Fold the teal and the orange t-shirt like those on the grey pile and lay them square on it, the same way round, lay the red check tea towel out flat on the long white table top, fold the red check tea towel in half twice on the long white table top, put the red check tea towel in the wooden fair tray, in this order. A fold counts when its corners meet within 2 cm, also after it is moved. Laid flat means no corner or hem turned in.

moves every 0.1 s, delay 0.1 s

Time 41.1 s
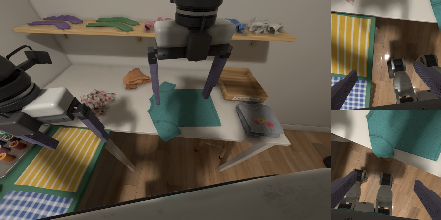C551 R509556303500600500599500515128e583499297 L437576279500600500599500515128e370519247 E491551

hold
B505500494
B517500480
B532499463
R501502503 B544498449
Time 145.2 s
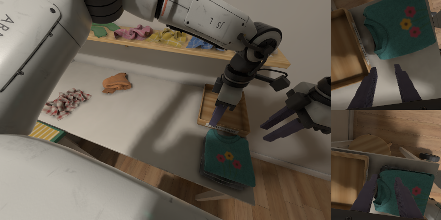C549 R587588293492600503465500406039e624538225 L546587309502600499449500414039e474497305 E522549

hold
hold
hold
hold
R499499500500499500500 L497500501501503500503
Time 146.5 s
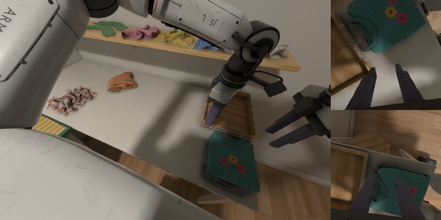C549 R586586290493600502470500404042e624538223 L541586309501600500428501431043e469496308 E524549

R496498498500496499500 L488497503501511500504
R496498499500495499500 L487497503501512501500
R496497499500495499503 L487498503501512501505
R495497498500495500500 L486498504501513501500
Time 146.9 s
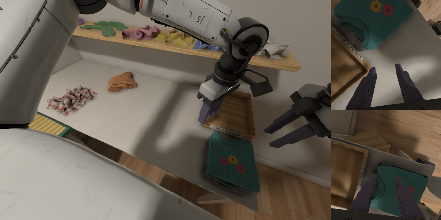C549 R585585289494600502477501403042e623537224 L536585310501600502417502445043e464495310 E524549

R495497498500495500500 L485498504500513500500
R495497499500495499500 L485498504500514500500
R495497499500495499500 L485498505501514501503
R495497498500495499500 L484498505501514501500
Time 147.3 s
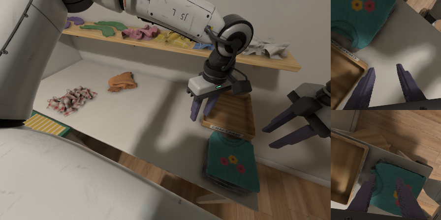C549 R583584289495600502484501401045e623537225 L529584312501600502407502463051e457495312 E524549

R495497498500494499500 L484498505501515500500
R494497498499494499500e499495504 L483498505501515500500
R494498498499494499503e499495505 L483498505501515501504
R494498498500494499500e498494502 L482498505501516501500
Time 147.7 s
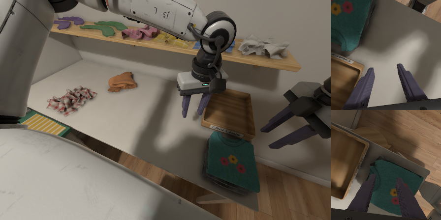C549 R580582288497600501493500400045e622535227 L522583315501600504401502485055e450495314 E524549

R494497498500494499500e499492502 L482499505501516501500
R494496498500494499500 L481499506501516500500
R493497498500494499500 L481499506501517500504
R493498498500494499500 L481499506501517501500
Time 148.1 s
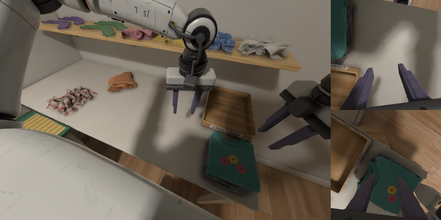C549 R577581287498600500502501400048e622533228 L514583317502600505400502510059e441496315 E524549

R493497498500494499500e498495504 L481499507501517501500
R493497498499493499500e498492504 L480499507501517501500
R493497498499493499503 L480500506501517501505
R493498499500493500500 L480500507502518501500
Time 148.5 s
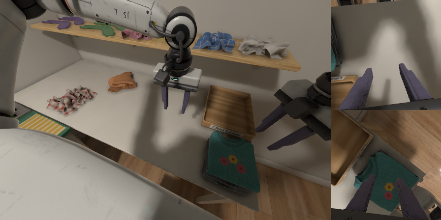C549 R574580286500600500512500401048e621531230 L505582320503600506406500535064e431498316 E524549

R493497498500492500505e499496502 L480500507502518502503
R492497498500492500500e498494503 L479500507502518502500
R492497498500492500500 L478500508502519502503e478503496
R492497498500492500500 L478500508502519502500
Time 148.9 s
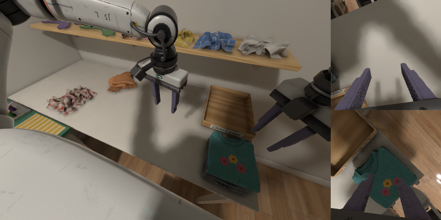C549 R571578285500600500524500403053e620528231 L496582323503600509420497560070e422500315 E524549

R492497498500492500500 L478500508502518502503
R492497498500491500500 L478500508502518502500
R491497498500491500503e498495503 L477500508502519502503
R491497498500492501500e498493502 L478500509502519502500
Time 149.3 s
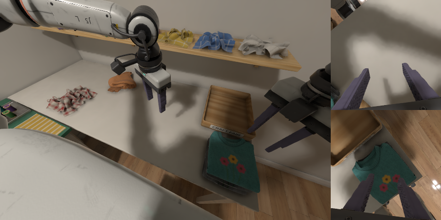C549 R568577284500600500537500407053e619528233 L486582327503599511440493580076e412503313 E524549

R491497498500492501504 L478500509502519502503
R492497499500492500500 L478500509502519502500
R492497499500492500504 L478500509502519502503
R491498498500492500500 L478500510502519502500
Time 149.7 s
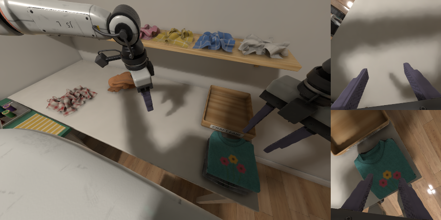C549 R564576284500600500548500412058e618526234 L477582331504599513466489593082e401508310 E524549

R491498498500492500500 L478500510502519502503
R491498499499492500500 L478500510502518502500
R492498499500492500500e497493504 L478500510502518502504e483508488
R492499499500492500503e497493503 L479500510502519502500
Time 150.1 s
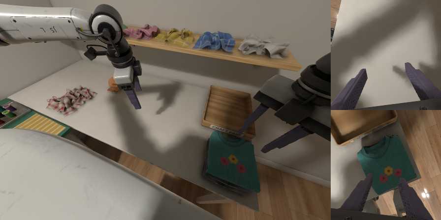C549 R560575283500600500558500419058e617525237 L467582335505599515493485599089e392513305 E524549

R493499498500492500500 L480500509502517502500
R495500499500495500500 L487500506501510502500
hold
hold
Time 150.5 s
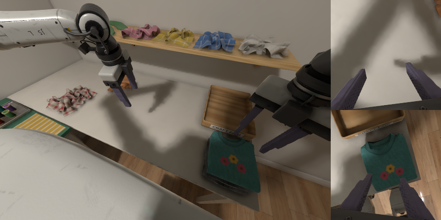C549 R557574282500600500566500424061e616523238 L460582338506599516514483598089e386517301 E524549

L501500500500500500500
L500501500
hold
L499500500500501500503
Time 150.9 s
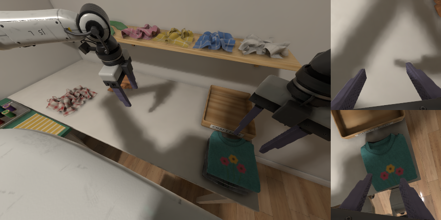C549 R557574282500600500565500424061e616523238 L460582338506599516514483598089e386517301 E524549

R497500500500497500500 L492500504501507502500
R493500499500493500500 L484500508501513503505
R492500499500492500500 L480501511501516503500
R492500499500492500500 L480501512502516504503
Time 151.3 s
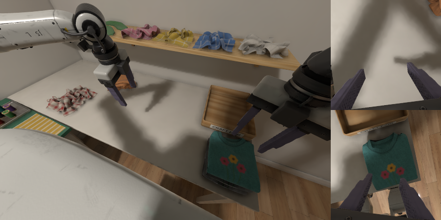C549 R555574282500600500570500429061e615523239 L456582340506599516527483595094e384518299 E524549

R492500499500492500500 L481501511502515505500
R493500499500492500500 L481502511501514505503
R493500499500493500500 L482503512501514505500
R493500500500493500500 L482503512502514504503
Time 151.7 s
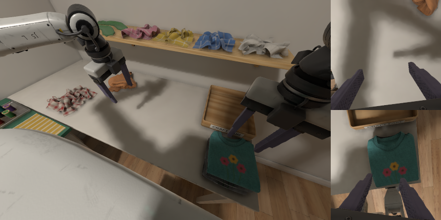C549 R552574282500600500578500438061e614523241 L447583346503598517549484586100e381522297 E524549

R493500500500493500500 L482503512502514504500
R493500499500493500500 L483503512502514505500
R493500499500493500500 L484504511501513505500
R494500499500493500500 L484504511501513504505
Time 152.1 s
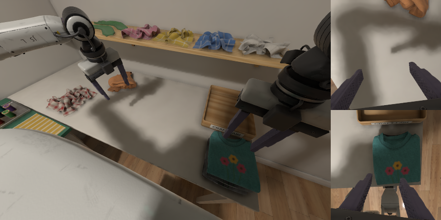C549 R549574282500600500584500446061e612523244 L440584351500598519567485573103e379524294 E524549

R494500500500493500500 L484504512501513504500
R494500500500494500500 L485504512502512504500
R494500500500494500500 L486504512502512504500
R494500499500494500500 L486504511501512503504
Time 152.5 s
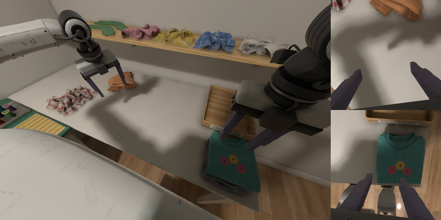C549 R547574282500600500589500455061e611523246 L433586356499598521581489558108e377526293 E524549

R494500500500494500500 L486505511501511503500
R495500500500494500500 L487505511502511504500
R495500500500495500500e498496502 L488504511502511504500
R495500499500495501500e498492500 L488504510501510503504
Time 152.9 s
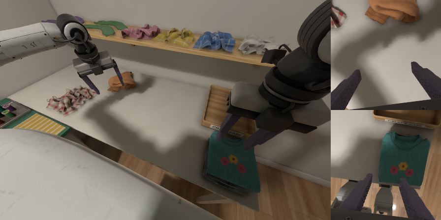C549 R544574281500600500593500463061e609523247 L427588361497597523590492543112e376528292 E524549

R495500500500495500500e498494501 L488504510501509503500
R496500500499495500500 L489504510501509503500
R496500500500495500500 L490504509501509503500
R496500500500496500500 L490504508501508502503
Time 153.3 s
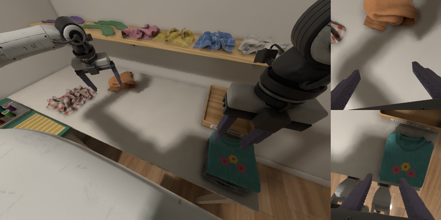C549 R542574281500600500596500470061e608521248 L422590365497597525596496529116e376529291 E524549

R496500500500496500500 L490503508501508502500e499497497
R496500500500496500500 L491503508501507502500e500497500
R497500500500496500500 L493502508501507502500
R497500500500497500500 L493503506501506502500
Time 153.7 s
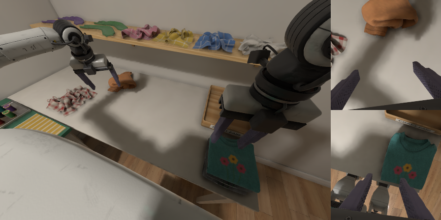C549 R540575281500600500597500477061e607522250 L418592368497596526598499518119e375529290 E524549

L496501504
L499500501500501501500
hold
L500500500
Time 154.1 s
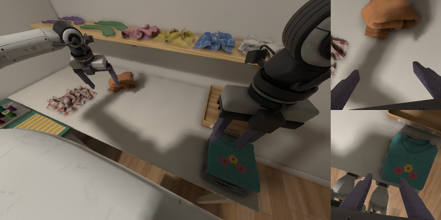C549 R540575281500600500598500478061e606522250 L417592370496596527599500513119e375529290 E524549

L501501501500500500493
L506504509501499500500
L512507518502498500482
L516509524503497500500
L518511527504497501485
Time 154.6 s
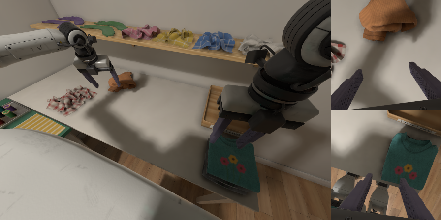C549 R540575281500600500598500478061e607522250 L419594374496596528599500514101e378527294 E524549

L518513529504497501500
L519514530504497501484
L519515531505497501500
L518515531505497501484
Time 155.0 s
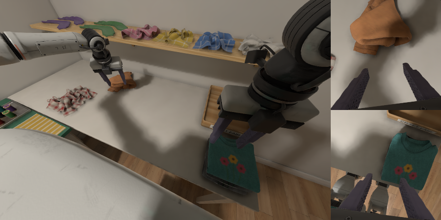C549 R540575281500600500598500478061e607521250 L427599386493594533598501519070e388524304 E524549

L515516529505496501500
L513517527506496501483
L511518524506496501500
L508517521505496500490
